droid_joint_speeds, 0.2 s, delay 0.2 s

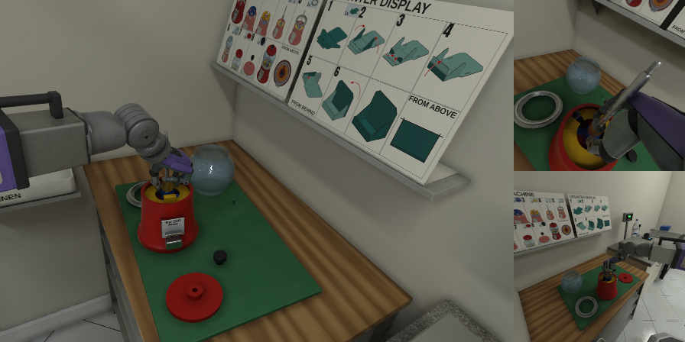R joints 12 87 72 12 -53 4, 701 -80 177, 0 25 -97, 96 -26 -7, 31, tips 15 24 122, 24 70 123, 6 70 123, -9 31 78, -18 32 70. Torso joints 706. Base. Camera 203 -587 646, 76 40 -51, 52 -84 12

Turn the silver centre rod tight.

[0.10, 0.01, 0.130, 0.46, -0.68, -1.26, 0.66, 0.000, 0.000, 0.000, 0.000, 0.000, 0.000, 0.000, 0.000, 0.000, 0.000, 0.000, 0.000, 0.000, 0.000, 0.000, 0.000, 0.000, 0.000, 0.00]
